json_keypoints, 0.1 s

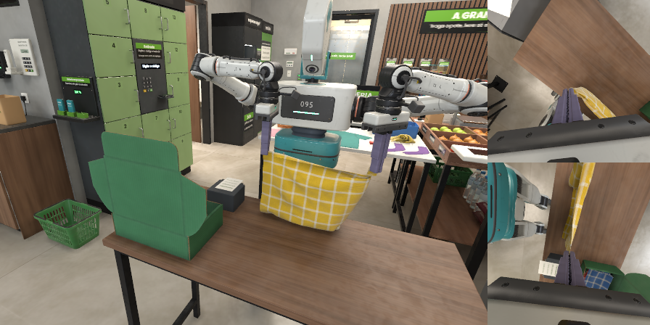R 370 -82 266, 0 -2 -100, 100 9 0, 2. L 362 267 266, 0 1 -100, 76 -65 -1, 2. Base. Camera 1186 205 558, -85 -38 -36, -42 91 2
{"right": {"points": [369.6, -79.7, 385.9, 358.6, -82.6, 265.9, 380.9, -80.6, 265.9]}, "left": {"points": [362.4, 265.7, 385.6, 370.5, 259.8, 265.5, 353.6, 274.4, 265.7]}, "base": [0.0, 0.0, 0.000]}

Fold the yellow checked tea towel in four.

{"right": {"points": [376.0, -79.2, 379.9, 365.0, -82.0, 259.9, 387.1, -80.1, 259.9]}, "left": {"points": [367.7, 266.5, 380.6, 377.0, 260.7, 260.6, 359.4, 274.6, 260.6]}, "base": [-0.2, 0.0, 0.000]}
